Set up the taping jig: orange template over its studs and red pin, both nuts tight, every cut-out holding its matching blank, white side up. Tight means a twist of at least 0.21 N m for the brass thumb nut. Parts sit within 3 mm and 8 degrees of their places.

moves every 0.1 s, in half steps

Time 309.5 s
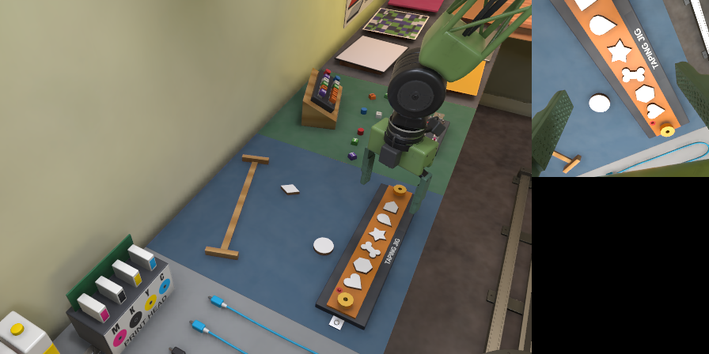C542 R558653405499600500569500427104e618494384

hold
hold
hold
hold
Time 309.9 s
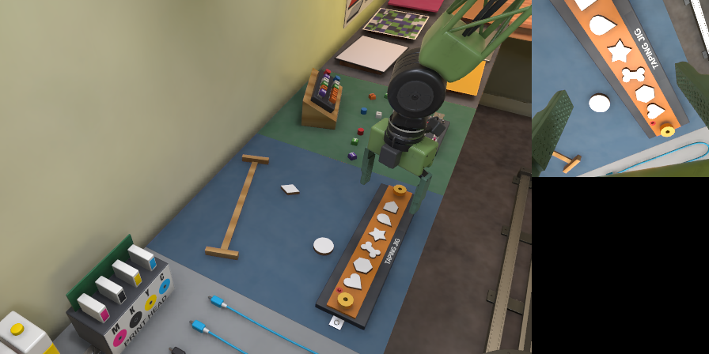C542 R558653405499600500569500427104e618494384

hold
hold
hold
hold
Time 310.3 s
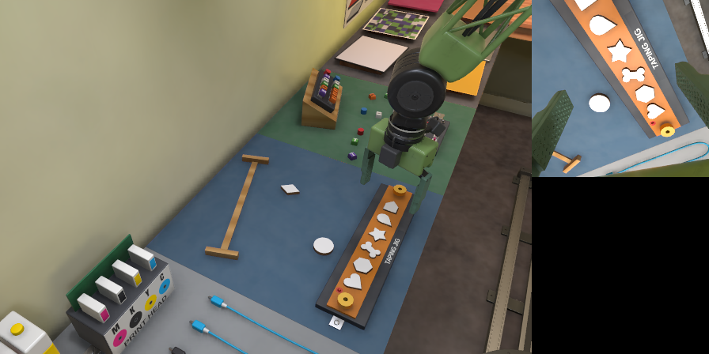C542 R558653405499600500569500427104e618494384

done
